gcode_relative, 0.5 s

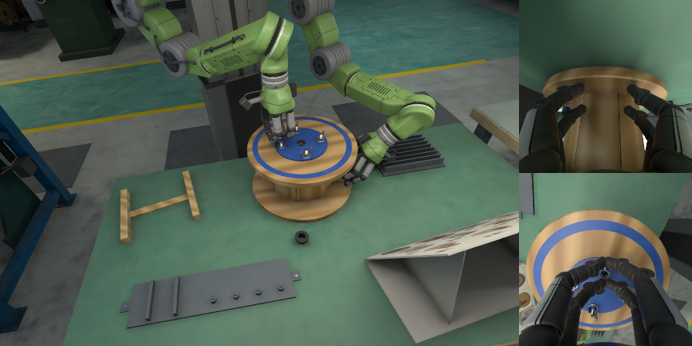R 323 -55 200, 0 1 -100, -100 1 0, 0, tips 19 -4 145, 18 5 146, -18 6 145, -18 -7 146. L 386 116 44, -27 -64 -72, 92 -39 -1, 60, tips 18 38 146, 18 -38 146, -18 -38 147, -18 38 147. Base. Camera 887 -326 660, -68 25 -68, 42 90 -9

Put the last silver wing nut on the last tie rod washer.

T1 G91 G1 X0.2 Y-0.1 Z-5.4 A0.0 B0.0 C0.0 S0.1
T2 G91 G1 X0.0 Y0.0 Z0.0 A0.0 B0.0 C0.0 S59.0
